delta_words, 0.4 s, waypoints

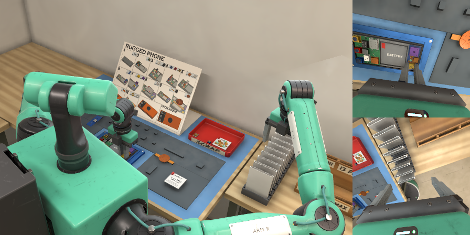R 376 759 882, 0 100 0, 72 0 -70, 110. L -160 967 1049, 0 100 0, 83 0 -56, 14. Base. Camera 996, 3 60 80, 100 -5 0

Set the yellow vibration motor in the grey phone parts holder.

R right 0 L up 2 ccw 4 close 5 B500500500
